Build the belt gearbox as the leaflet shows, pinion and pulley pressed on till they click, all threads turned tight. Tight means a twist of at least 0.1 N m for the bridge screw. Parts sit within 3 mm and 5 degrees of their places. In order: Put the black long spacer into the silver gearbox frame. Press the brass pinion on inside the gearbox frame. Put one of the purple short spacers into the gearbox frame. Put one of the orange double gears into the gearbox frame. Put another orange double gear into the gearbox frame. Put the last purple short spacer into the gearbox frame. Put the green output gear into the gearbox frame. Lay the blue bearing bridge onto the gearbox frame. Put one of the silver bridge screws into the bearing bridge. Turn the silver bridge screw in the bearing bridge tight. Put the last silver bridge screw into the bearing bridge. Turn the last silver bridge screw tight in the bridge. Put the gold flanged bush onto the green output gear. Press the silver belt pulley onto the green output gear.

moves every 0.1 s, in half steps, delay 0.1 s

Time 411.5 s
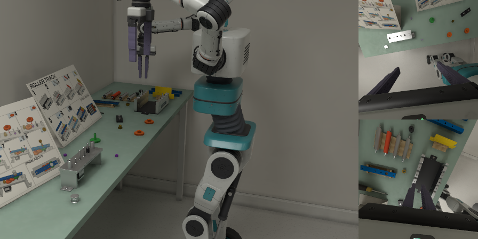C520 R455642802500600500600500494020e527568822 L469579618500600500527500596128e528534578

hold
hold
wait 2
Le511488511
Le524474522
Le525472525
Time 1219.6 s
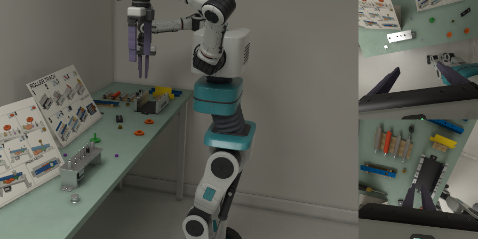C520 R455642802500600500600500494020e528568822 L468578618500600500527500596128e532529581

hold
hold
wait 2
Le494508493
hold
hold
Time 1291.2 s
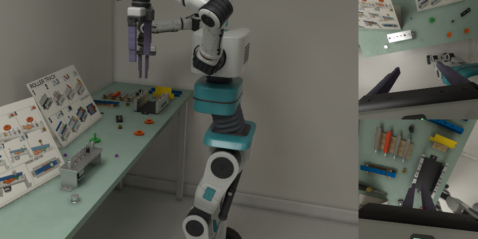C520 R455642802500600500600500494020e527568822 L468579618500600500527500596128e530532579

hold
hold
Le495506496
hold
hold
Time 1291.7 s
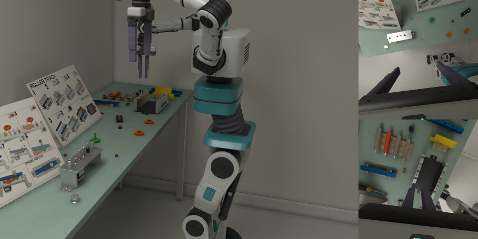C520 R455642802500600500600500494020e528568822 L469579618500600500527500596128e528533578

hold
hold
hold
Le495504496
hold
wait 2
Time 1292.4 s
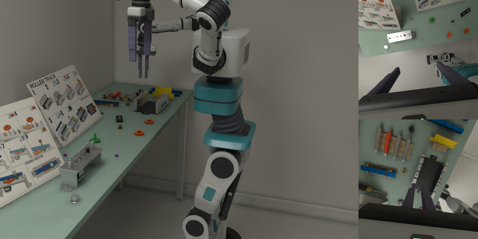C520 R455642802500600500600500494020e528568822 L468578618500600500527500596128e528534577

hold
Le510488508
Le522474521
Le525472525
hold
hold
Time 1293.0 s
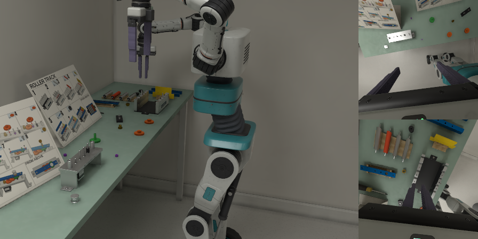C520 R455643802500600500600500494020e527568822 L469579618500600500527500596128e531530581

hold
hold
hold
Le495506496
hold
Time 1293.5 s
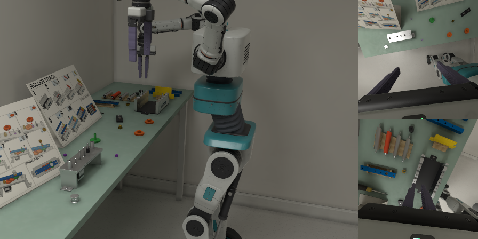C520 R455642802500600500600500494020e527568822 L469579618500600500527500596128e532530581

hold
hold
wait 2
Le494508493
hold
hold
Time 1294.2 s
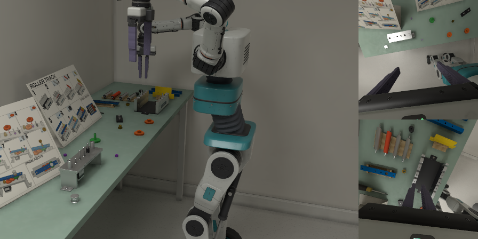C520 R455642802500600500600500494020e528568822 L469578618500600500527500596128e531531580

hold
hold
Le496504494
hold
Le493506495
hold
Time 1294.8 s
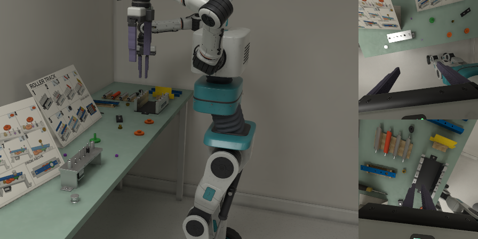C520 R455642802500600500600500494020e527568822 L468579617500600500527500596128e530532579

hold
hold
hold
hold
Le494508493
hold
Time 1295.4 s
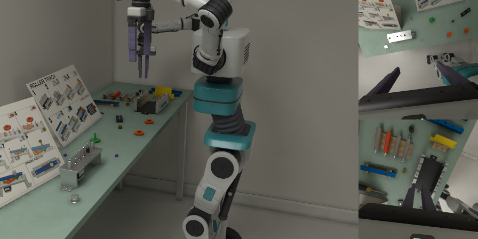C520 R455642802500600500600500494020e527568822 L468579618500600500527500596128e529533579

hold
hold
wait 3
Le493506495
hold
hold
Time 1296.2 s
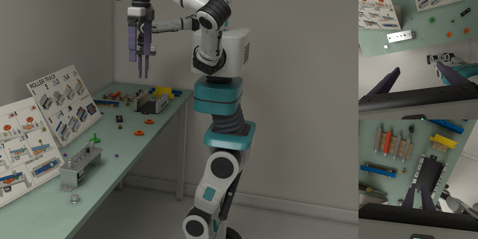C520 R455642802500600500600500494020e527568822 L469578618500600500527500596128e528534577

hold
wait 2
Le516482515
Le529468526
Le523474524
hold
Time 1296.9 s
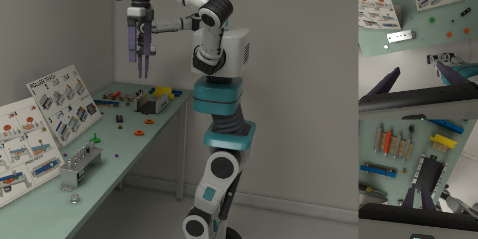C520 R455642802500600500600500494020e527568822 L469579617500600500527500596128e531531580

hold
hold
hold
hold
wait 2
Le494508493
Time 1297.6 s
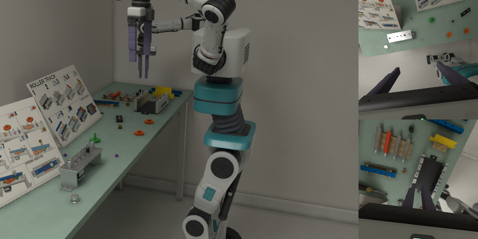C520 R455642802500600500600500494020e528568822 L468579618500600500527500596128e532529581

hold
hold
hold
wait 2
Le494506493
hold
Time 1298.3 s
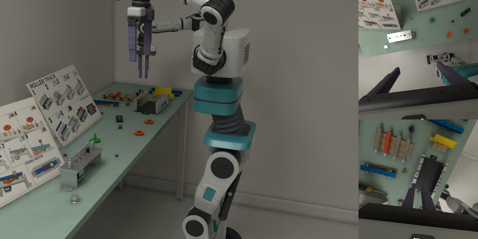C520 R455642802500600500600500494020e528568822 L468579618500600500527500596128e531530581

hold
hold
hold
Le495506496
hold
Le494506493
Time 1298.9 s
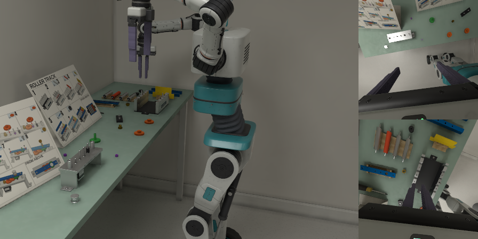C520 R455643802500600500600500494020e527568822 L469579618500600500527500596128e530532579

hold
hold
hold
hold
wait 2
Le493508495
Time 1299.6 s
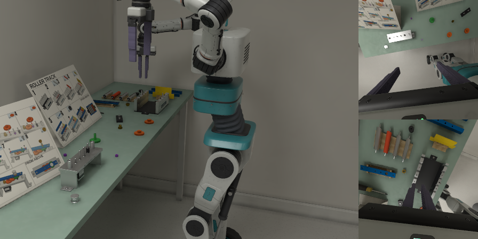C520 R455642802500600500600500494020e527568822 L468579618500600500527500596128e529533579

hold
hold
hold
hold
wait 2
Le493506495
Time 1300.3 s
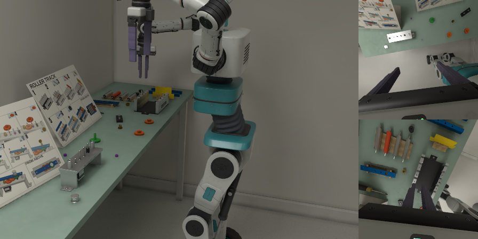C520 R455642802500600500600500494020e528568822 L468579618500600500527500596128e528534578

hold
hold
hold
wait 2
Le515484512
Le527470525
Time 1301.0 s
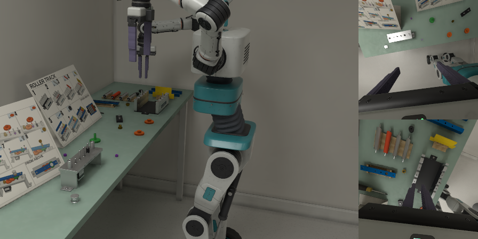C520 R455642802500600500600500494020e528568822 L468579618500600500527500596128e528534577

Le525472525
hold
hold
hold
hold
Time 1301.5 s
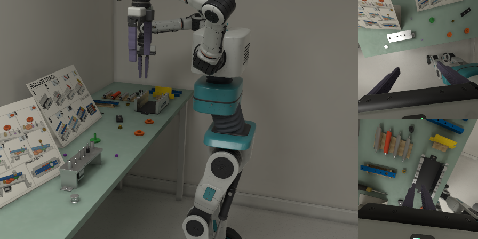C520 R455642802500600500600500494020e528568822 L468579617500600500527500596128e532529581

hold
hold
hold
Le494508493
hold
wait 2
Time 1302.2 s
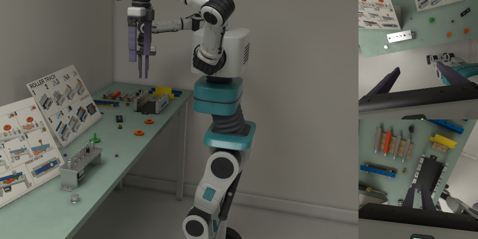C520 R455642802500600500600500494020e528568822 L468579618500600500527500596128e531530581

hold
hold
Le494506493
hold
hold
hold
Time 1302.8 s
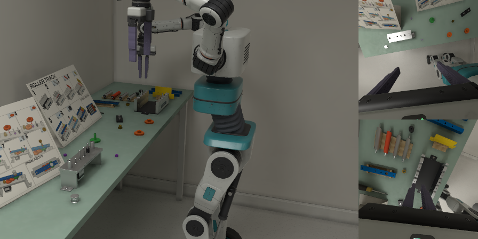C520 R455642802500600500600500494020e528568822 L469579617500600500527500596128e530531580

hold
Le495506496
hold
Le494506493
hold
hold
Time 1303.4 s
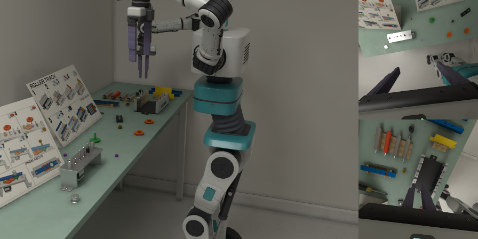C520 R455642802500600500600500494020e527568822 L468578618500600500527500596128e529532579

hold
hold
hold
Le495506496
hold
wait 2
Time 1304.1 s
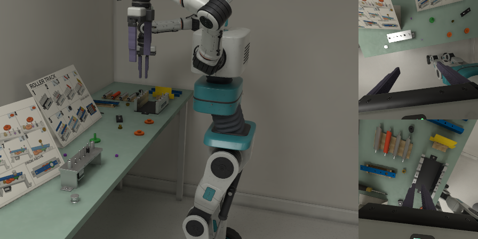C520 R455643802500600500600500494020e527568822 L469579618500600500527500596128e529533578

hold
Le495504496
hold
hold
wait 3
Le516482515
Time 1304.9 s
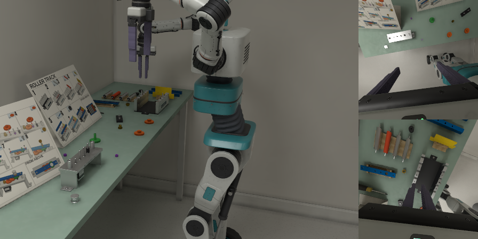C520 R455642802500600500600500494020e527568822 L469579618500600500527500596128e528534577

Le526470527
Le522476521
hold
hold
hold
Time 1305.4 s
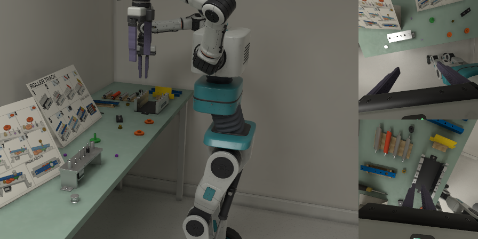C520 R455642802500600500600500494020e527568822 L469578618500600500527500596128e532529582

hold
Le495506496
hold
hold
hold
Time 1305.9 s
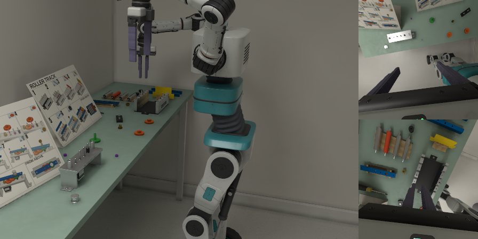C520 R455643802500600500600500494020e528568822 L468579618500600500527500596128e532530581

hold
Le494506493
hold
Le492508493
hold
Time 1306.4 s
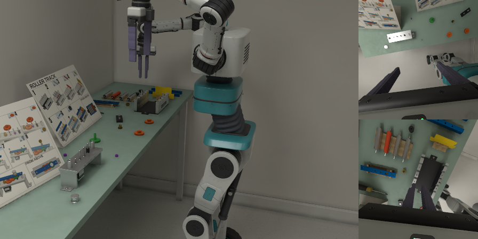C520 R455642802500600500600500494020e527568822 L468579617500600500527500596128e531531580

hold
hold
hold
Le495506496
hold
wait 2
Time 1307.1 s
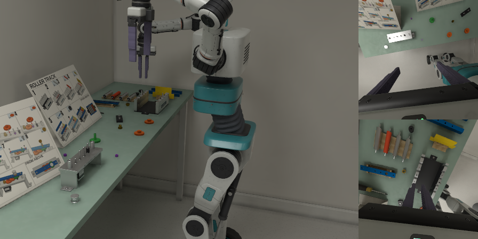C520 R455643802500600500600500494020e527568822 L468579618500600500527500596128e529532579

hold
Le493506495
hold
hold
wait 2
Le495506496
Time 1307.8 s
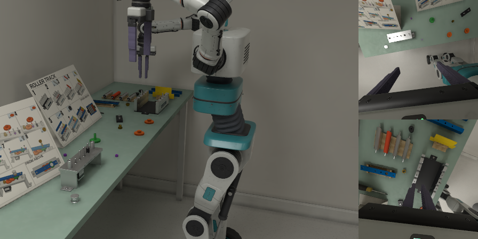C520 R455642802500600500600500494020e527568822 L469579618500600500527500596128e529533578

hold
hold
hold
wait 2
Le514484514
Le525470525
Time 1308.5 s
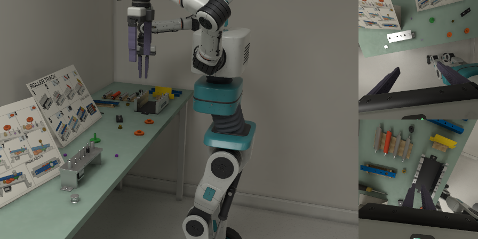C520 R455642802500600500600500494020e528568822 L468579618500600500527500596128e528534578

Le522476521
hold
hold
hold
hold
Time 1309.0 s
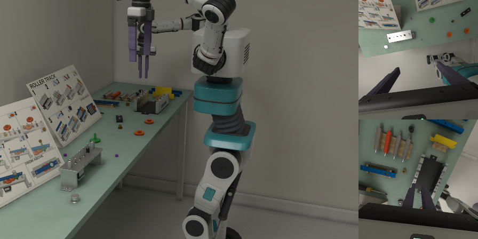C520 R455642802500600500600500494020e528568822 L468579618500600500527500596128e532529582

hold
Le492508493
hold
hold
hold
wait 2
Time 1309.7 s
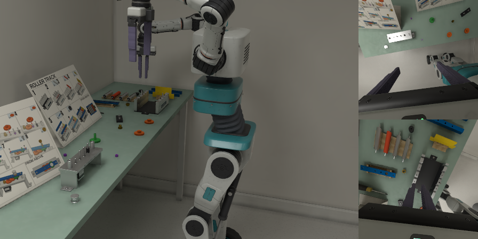C520 R455642802500600500600500494020e527568822 L468579618500600500527500596128e531530581

Le492508493
hold
hold
hold
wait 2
Le492508493
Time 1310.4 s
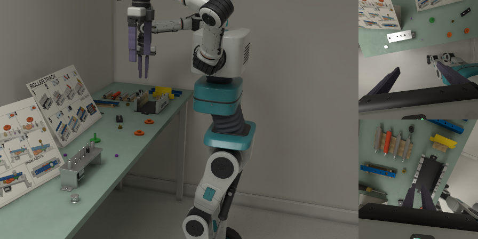C520 R455642802500600500600500494020e528568822 L469579618500600500527500596128e530531580

hold
hold
hold
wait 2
Le493508495
hold
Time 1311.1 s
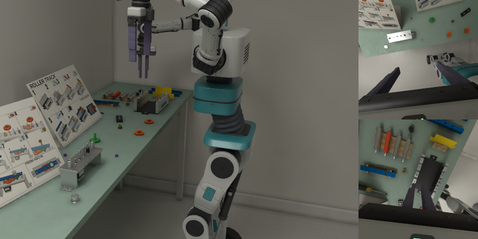C520 R455642802500600500600500494020e527568822 L469579618500600500527500596128e529532579

hold
hold
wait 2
Le495504496
hold
hold
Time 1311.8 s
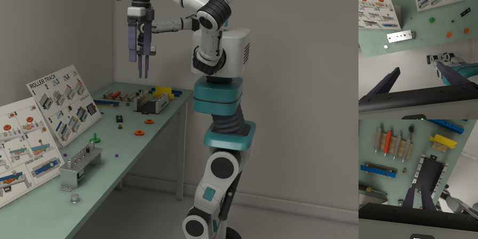C520 R455642802500600500600500494020e528568822 L469578618500600500527500596128e528534578

hold
hold
Le508490507
Le521476519
Le525472525
hold
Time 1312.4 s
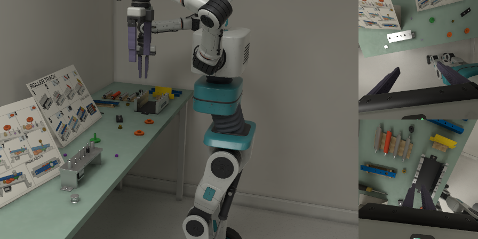C520 R455642802500600500600500494020e527568822 L468579617500600500527500596128e530531579

hold
hold
hold
hold
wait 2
Le495504496
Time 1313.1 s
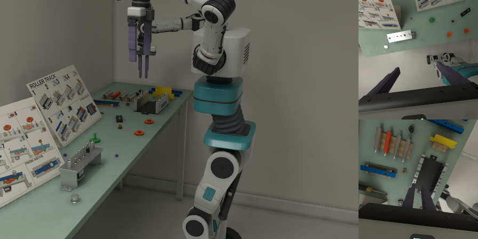C520 R455642802500600500600500494020e528568822 L468579618500600500527500596128e532530581

hold
hold
hold
hold
Le492508493
hold
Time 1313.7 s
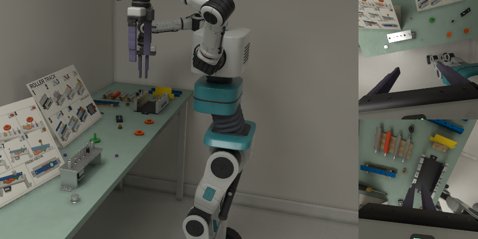C520 R455642802500600500600500494020e527568822 L468579618500600500527500596128e531530581

hold
hold
hold
Le495506496
hold
hold
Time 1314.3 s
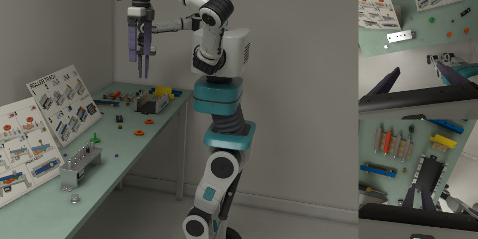C520 R455643802500600500600500494020e527568822 L469579618500600500527500596128e530532579

hold
Le495504496
hold
Le494508493
hold
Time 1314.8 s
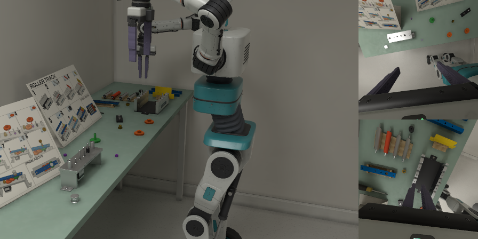C520 R455642802500600500600500494020e528568822 L468579617500600500527500596128e529533578

hold
hold
hold
Le495506496
hold
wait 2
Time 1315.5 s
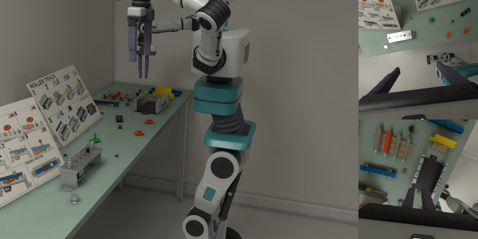C520 R455642802500600500600500494020e528568822 L468579618500600500527500596128e528534577

hold
hold
Le512484513
Le525470525
Le523472524
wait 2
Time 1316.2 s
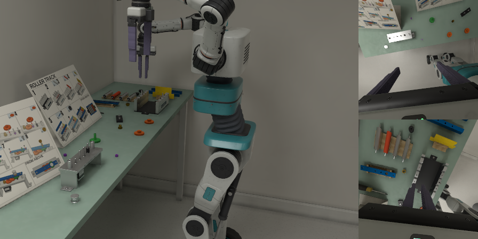C520 R455642802500600500600500494020e527568822 L469579618500600500527500596128e532530581

hold
hold
hold
Le494508493
hold
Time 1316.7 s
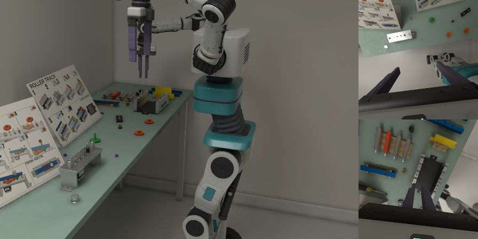C520 R455642802500600500600500494020e527568822 L469578618500600500527500596128e532529581

hold
hold
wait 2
Le494508493
hold
hold
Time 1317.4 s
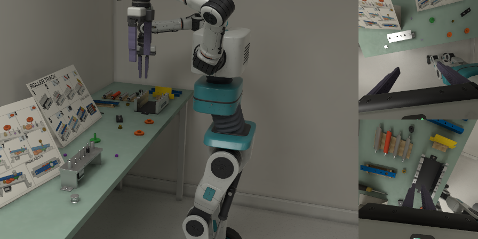C520 R455642802500600500600500494020e528568822 L469579618500600500527500596128e531531580

hold
hold
Le495504496
hold
Le494508493
hold
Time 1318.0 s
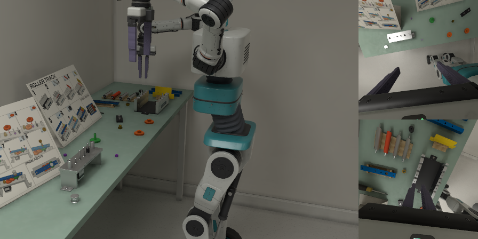C520 R455642802500600500600500494020e528568822 L468579617500600500527500596128e530532579

hold
hold
hold
Le493506495
hold
hold
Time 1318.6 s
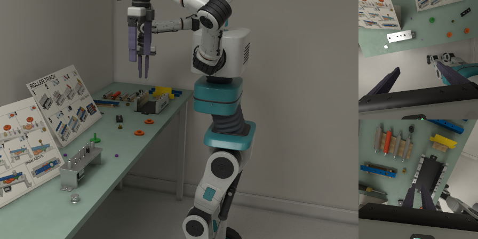C520 R455642802500600500600500494020e528568822 L469579618500600500527500596128e529533578

hold
hold
hold
Le493506495
hold
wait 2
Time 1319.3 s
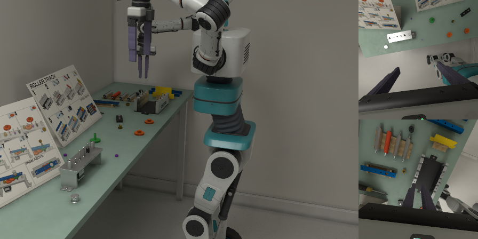C520 R455642802500600500600500494020e528568822 L468579618500600500527500596128e528534577

hold
hold
Le513484511
Le525470525
Le525472525
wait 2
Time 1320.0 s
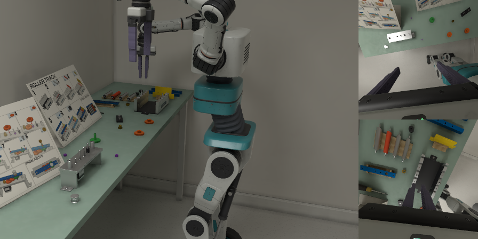C520 R455642802500600500600500494020e527568822 L469578618500600500527500596128e532530581

hold
hold
hold
Le494508493
hold
hold
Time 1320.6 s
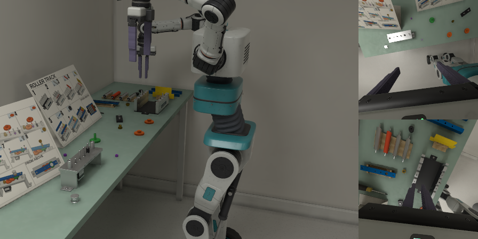C520 R455642802500600500600500494020e527568822 L469579618500600500527500596128e531530581

hold
hold
hold
Le494506493
hold
hold
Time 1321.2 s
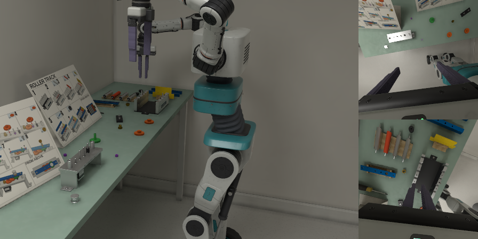C520 R455642802500600500600500494020e527568822 L469578618500600500527500596128e531531580

hold
hold
Le495506496
hold
Le493508495
hold
